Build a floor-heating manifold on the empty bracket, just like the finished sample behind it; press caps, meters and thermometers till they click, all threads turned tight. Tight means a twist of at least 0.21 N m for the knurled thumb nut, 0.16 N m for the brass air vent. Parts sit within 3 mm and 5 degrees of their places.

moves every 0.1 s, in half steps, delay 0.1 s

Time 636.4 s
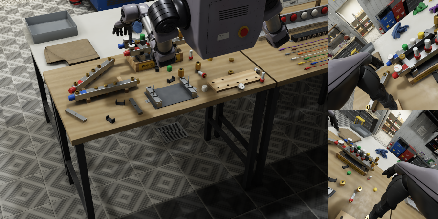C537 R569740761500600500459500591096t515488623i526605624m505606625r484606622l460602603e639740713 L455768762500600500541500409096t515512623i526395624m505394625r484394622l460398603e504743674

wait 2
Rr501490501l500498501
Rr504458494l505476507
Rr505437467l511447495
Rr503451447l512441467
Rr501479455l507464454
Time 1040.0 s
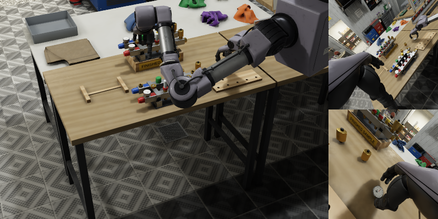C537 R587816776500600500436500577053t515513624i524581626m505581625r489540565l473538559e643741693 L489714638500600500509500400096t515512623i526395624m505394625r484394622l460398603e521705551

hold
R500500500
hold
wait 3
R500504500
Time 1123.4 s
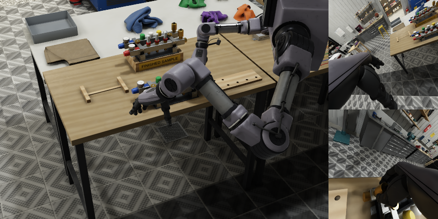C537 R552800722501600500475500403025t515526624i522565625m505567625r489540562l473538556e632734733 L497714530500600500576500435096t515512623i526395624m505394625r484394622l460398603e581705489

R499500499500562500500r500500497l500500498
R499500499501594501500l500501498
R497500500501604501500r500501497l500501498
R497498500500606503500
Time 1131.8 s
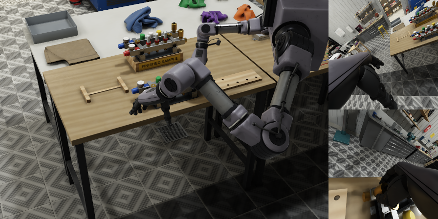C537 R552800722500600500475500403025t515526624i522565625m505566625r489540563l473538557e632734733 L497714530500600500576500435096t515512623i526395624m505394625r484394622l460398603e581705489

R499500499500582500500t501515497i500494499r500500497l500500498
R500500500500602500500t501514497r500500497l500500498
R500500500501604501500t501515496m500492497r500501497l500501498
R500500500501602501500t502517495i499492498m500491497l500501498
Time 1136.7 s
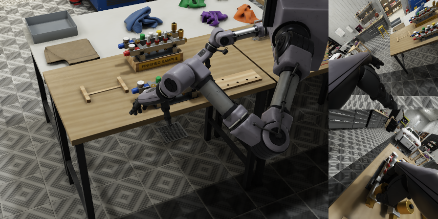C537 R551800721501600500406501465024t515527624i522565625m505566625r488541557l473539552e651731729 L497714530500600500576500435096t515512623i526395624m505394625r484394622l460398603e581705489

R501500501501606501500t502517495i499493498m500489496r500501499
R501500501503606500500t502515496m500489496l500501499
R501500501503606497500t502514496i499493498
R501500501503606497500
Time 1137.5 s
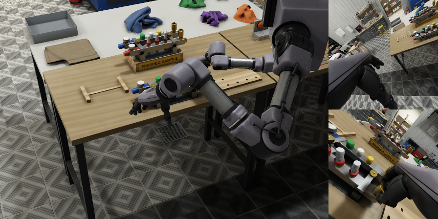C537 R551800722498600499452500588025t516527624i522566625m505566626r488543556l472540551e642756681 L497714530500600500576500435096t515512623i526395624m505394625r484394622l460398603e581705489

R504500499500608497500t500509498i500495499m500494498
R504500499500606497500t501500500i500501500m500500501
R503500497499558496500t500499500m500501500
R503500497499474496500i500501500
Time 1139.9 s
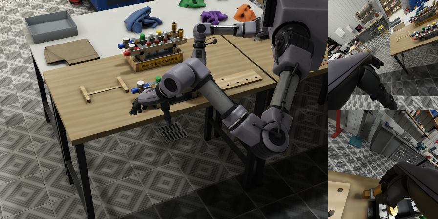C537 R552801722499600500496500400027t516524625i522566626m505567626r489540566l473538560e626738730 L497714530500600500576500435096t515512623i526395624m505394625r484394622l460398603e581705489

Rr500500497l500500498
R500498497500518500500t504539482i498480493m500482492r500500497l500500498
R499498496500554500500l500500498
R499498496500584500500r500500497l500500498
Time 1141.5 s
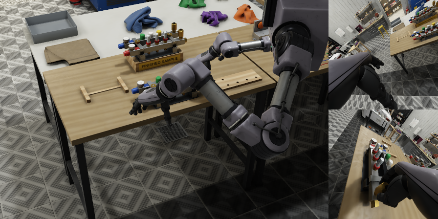C537 R551801721500600499401500516023t514528624i522565625m505567625r488543556l472540551e656742712 L497714530500600500576500435096t515512623i526395624m505394625r484394622l460398603e581705489

R500498503503544500500
R500498503503544500500t508537484m500481492
R501498504501546499500
R501498504500540500500
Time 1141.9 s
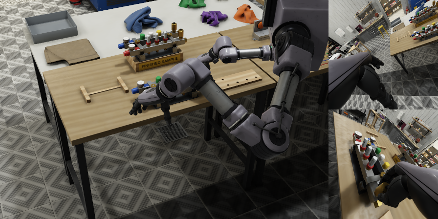C537 R551801721500600500409500542023t511528624i522565625m505568625r488543556l472540551e654748700 L497714530500600500576500435096t515512623i526395624m505394625r484394622l460398603e581705489

R501500501500482500500t511536484
hold
hold
hold
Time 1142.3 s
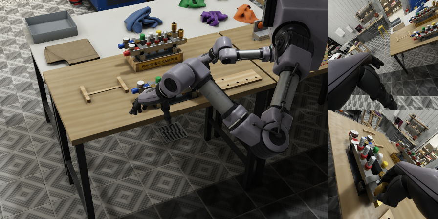C537 R551801722500600500411500546023t515528624i522565625m505567625r488543556l472540551e654748699 L497714530500600500576500435096t515512623i526395624m505394625r484394622l460398603e581705489

hold
Rt504520494i499490497m500490497
Rt499500500i500499500m500499500
Rt500499500i500501500m500501500
R501500501
Rt501500500i500501500m500500499
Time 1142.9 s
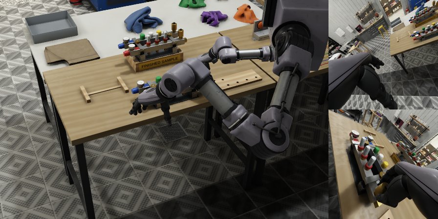C537 R551801721500600499411500546027t514526624i522567626m505569626r488543556l472540551e654748699 L497714530500600500576500435096t515512623i526395624m505394625r484394622l460398603e581705489

R500500500m500501500
Rt500496500i500504500m500505500
Rt500492500i501508500m500508500r500498504l500499504
Rt500494500i501506500m500506500r500497506
Rt501498500i500502500m500501500r500498507l500499505
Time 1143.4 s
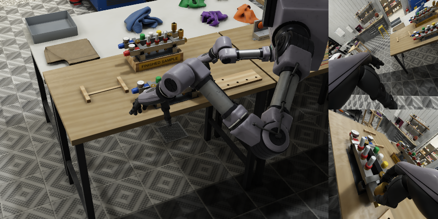C537 R551801721500600499411500547036t514522624i523572626m505574625r488543556l472540552e654748700 L497714530500600500576500435096t515512623i526395624m505394625r484394622l460398603e581705489

Rm500498500r500499506l500499504
Rl500499504
R500500500500480500500r500500503
R500500500500444500500m500499500
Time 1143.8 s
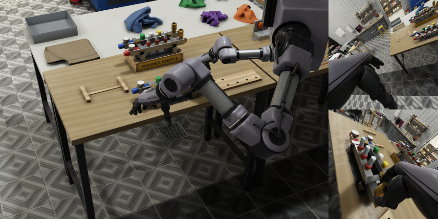C537 R551801721500600499411500547040t515519624i523574626m505575625r489540565l473538558e654748700 L497714530500600500576500435096t515512623i526395624m505394625r484394622l460398603e581705489

R503498503500418500500r500500501
R503498503500410500500
R501498501500408500500
R500498503499408501500
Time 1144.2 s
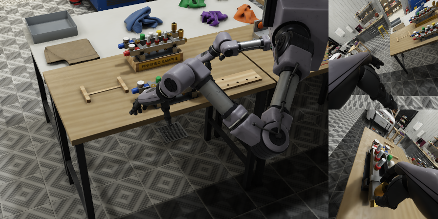C537 R551801721501600500400501497039t515519624i523574626m505574625r489540566l473538559e655738718 L497714530500600500576500435096t515512623i526395624m505394625r484394622l460398603e581705489

R500498503499408501500t500504500i500496500m500497500
R500498503499408499500t500507500i499492500m500493500
R500498500499428499500t500510500i499490500m500491500
R500496500497462500500t500507500i499494500m500495500
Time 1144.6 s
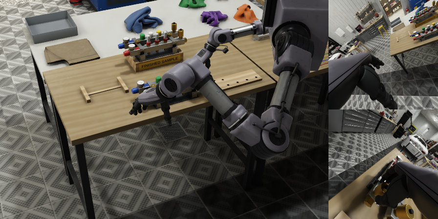C537 R552801722500600501423501437032t515523624i523570626m505570625r489540566l473538559e646729734 L497714530500600500576500435096t515512623i526395624m505394625r484394622l460398603e581705489

R501498501497488500500t500501500i500498500m500499500
Rt501515495i499491497m500493497r500500498l500500499
Rt502530489i499484494m500486494r500500497l500500497
Rt504540482i498478492m500481491r500500497
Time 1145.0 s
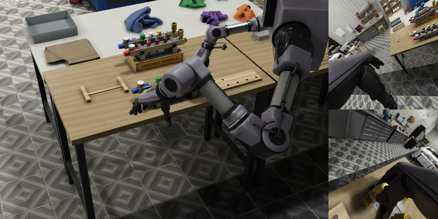C537 R552800722500600500435500424026t516526625i522566626m505567626r489540566l473538559e642728736 L497714530500600500576500435096t515512623i526395624m505394625r484394622l460398603e581705489

Rt504538483r500500497l500500498
Rt504538483i498478492m500480491r500500497l500500498
R497498500500502500500t503532487i499482493m500483493r500500497l500500498
R497498500500518500500t502527490i499484494m500486494r500500497l500500498
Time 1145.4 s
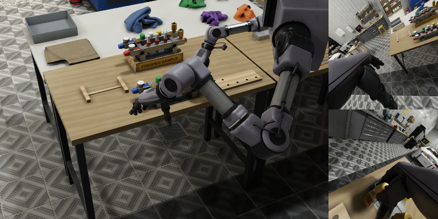C537 R552801722500600500434500425023t516528624i522565626m505566625r489540562l473538556e643728736 L497714530500600500576500435096t515512623i526395624m505394625r484394622l460398603e581705489

R499498501501536501500t502528489m500485494r500501497l500501498
R499498501501544501500t503532487i499483494m500484493r500501497l500501498
R499498501500544500500t506535485i498481493m500482492l500501498
R497498503500546500500t509537484m500480491r500501498l500501498
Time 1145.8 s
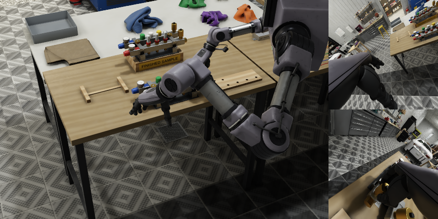C537 R552801722500600500423500436024t512527624i522564625m505567625r488541558l473539553e647728735 L497714530500600500576500435096t515512623i526395624m505394625r484394622l460398603e581705489

R496496504501544501500
R499498501500500500500t512537484r500501499l500501499
hold
Rt514537484
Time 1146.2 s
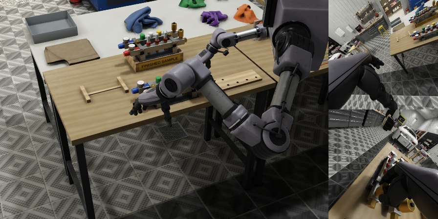C537 R552801721500600499410500456023t509527624i522563625m505567625r488542556l472540551e650730732 L498714530500600500576500435096t515512623i526395624m505394625r484394622l460398603e581705489

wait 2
Rt512536485m500481492
R500500503t506518495i499491498m500491497
Rt499500500i500501500m500499500
Rt499500500m500501500
R500502500t500499500
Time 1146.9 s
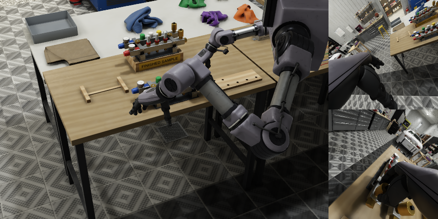C537 R552801721500600499412500452025t511526624i522564626m505568625r488543556l472540551e650729733 L497714530500600500576500435096t515512623i526395624m505394625r484394622l460398603e581705489

R500502500i500500499m500500499
Rt500499500i500501500m500501500
Rt501495499i501505500m500505500r500500501l500500501
Rt503492500i501510500m500510500r500499505l500499504
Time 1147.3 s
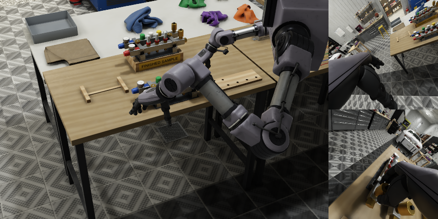C537 R552801721500600499412500453028t511525624i522566625m505569625r488543556l472540551e650729732 L497714530500600500576500435096t515512623i526395624m505394625r484394622l460398603e581705489

Rt503494500m500507500r500497506l500499504
R500500500t502498500i500504500m500502500r500498507l500499505
Rt501500500m500498500r500499505l500499504
Rt501501500r500500504l500499504
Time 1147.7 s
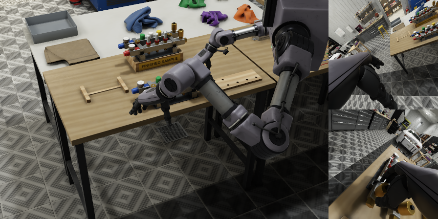C537 R552801721501600499412500453044t514518624i523575625m505577625r489540561l473539555e650729732 L497714530500600500576500435096t515512623i526395624m505394625r484394622l460398603e581705489

Rl500499502
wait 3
R500498500
R500494500
R500482500
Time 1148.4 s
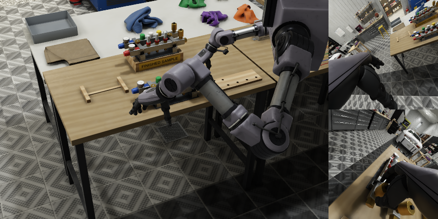C537 R552801721501600499412500453042t515519624i523575625m505575625r489540566l473538559e650729732 L497714530500600500576500435096t515512623i526395624m505394625r484394622l460398603e581705489

R500468500
R497452500
R493440499
R480430492
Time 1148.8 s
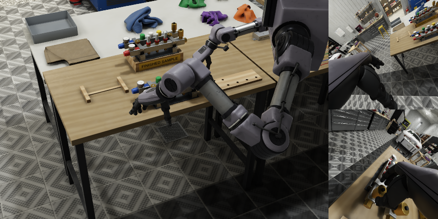C537 R552795721501600499412500453042t515519624i523575625m505575625r489540566l473538559e650723738 L497714530500600500576500435096t515512623i526395624m505394625r484394622l460398603e581705489

R464428482
R450430476
R447438476
R457454481
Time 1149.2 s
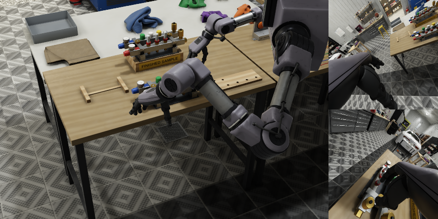C537 R545780718501600499412500453042t515519624i523575625m505575625r489540566l473538559e644716745 L497714530500600500576500435096t515512623i526395624m505394625r484394622l460398603e581705489

R472472486
R487486493
hold
hold
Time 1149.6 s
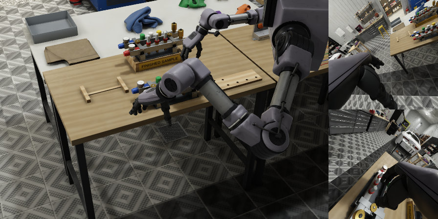C537 R538773715501600499412500453042t515519624i523575625m505575625r489540566l473538559e639723741 L497714530500600500576500435096t515512623i526395624m505394625r484394622l460398603e581705489

hold
hold
hold
hold
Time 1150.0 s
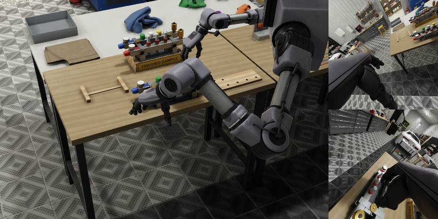C537 R538772715501600499412500453042t515519624i523575625m505575625r489540566l473538559e639723742 L497714530500600500576500435096t515512623i526395624m505394625r484394622l460398603e581705489

hold
hold
hold
hold
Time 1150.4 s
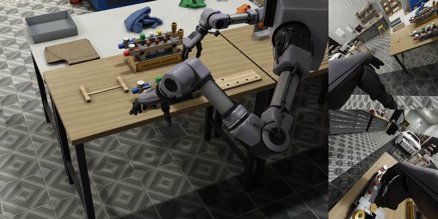C537 R538772715501600499412500453042t515519624i523575625m505575625r489540566l473538559e639723742 L497714530500600500576500435096t515512623i526395624m505394625r484394622l460398603e581705489

done
